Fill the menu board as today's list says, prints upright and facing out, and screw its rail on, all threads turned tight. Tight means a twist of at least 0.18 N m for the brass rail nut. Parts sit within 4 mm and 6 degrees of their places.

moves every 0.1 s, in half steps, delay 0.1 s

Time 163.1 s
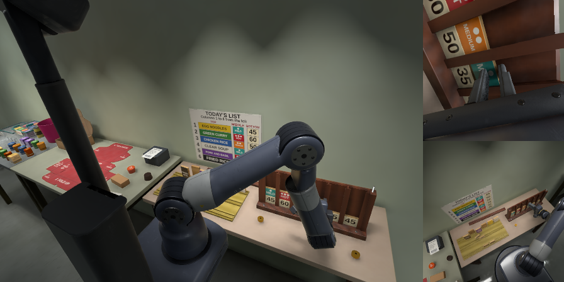C527 R590669415536526590511404524019e546572364

R486496485497498500513
R461494475481494502500
R436494476464488505500
R421500492449480506500
R418508508439472506500
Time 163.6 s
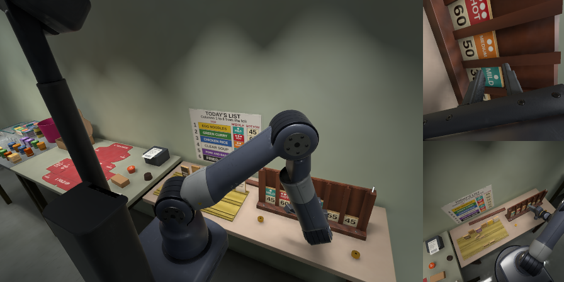C527 R580669411529543585511410542032e541563362

R412508517438466505500
R411506518443462501500
R409506519448456497500
R406506519451448495500
R403504522457442493500
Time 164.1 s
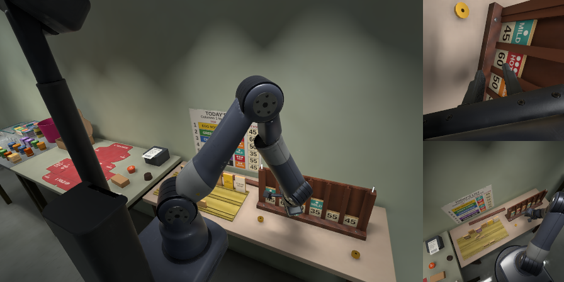C527 R556671415503583556488445582032e525544376

R406502522465440491500
R405502525473436488500
R405504528477432487500
R406504529483430485500
R410502531489430486500
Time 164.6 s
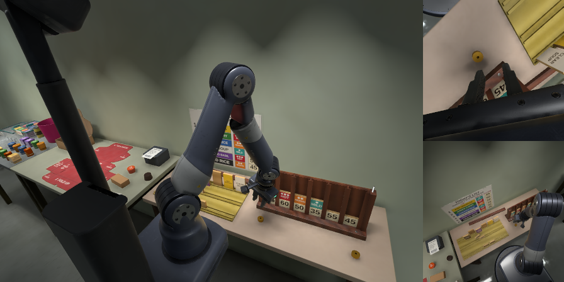C527 R530672422489596527435472571032e511537391

R410502531492426483500
R416502529497428482500
R418502531499428483500
R418502531498428484500
R416504532496426485500
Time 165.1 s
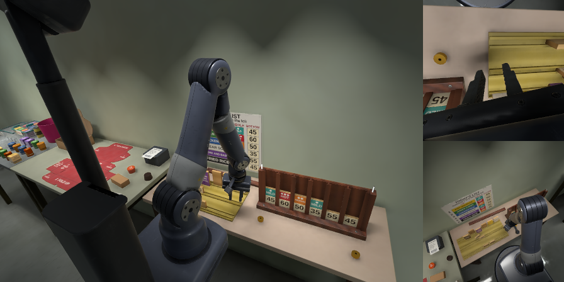C527 R507673431492599515401490513032e497534403

R416504532497426487500
R416504532496426488500
R418504531494428489500
R420506531494430492500
R425508530494432492500
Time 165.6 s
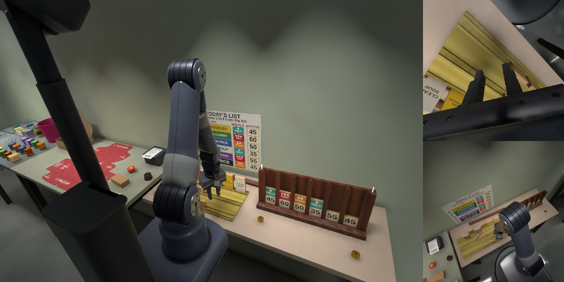C527 R484674440497600505416500446032e480534413

R435510524495442494500
R446510519495452496500
R463512514496466498500
R479512509499480498500
R490508503500490500500
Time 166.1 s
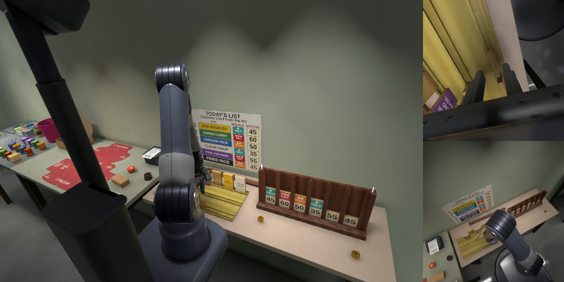C527 R469677445500600500448500415032e468537420

R497502500
hold
hold
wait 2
R503500498
hold
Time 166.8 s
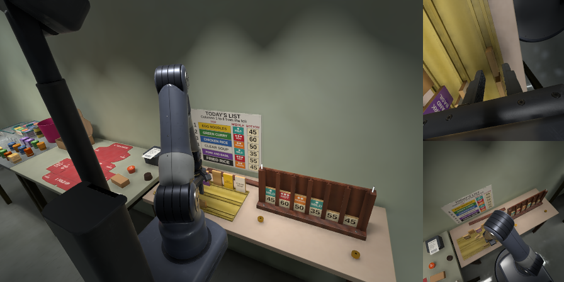C527 R468678446500600500450500413032e467538422

R503498498
hold
hold
R502510499500502500490
R502522499
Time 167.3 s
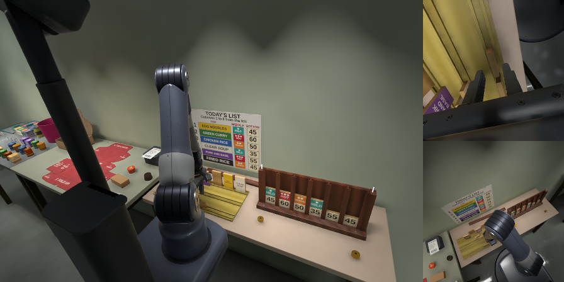C527 R469678445500600500450500413032e467538422

R503530500
R503532500
R500530500
R499524498
R500512497
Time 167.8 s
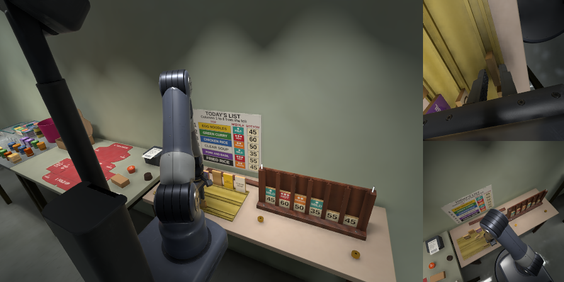C527 R469686446500600500449500414022e468544429

hold
R502500499
R502500499500502500478
hold
hold
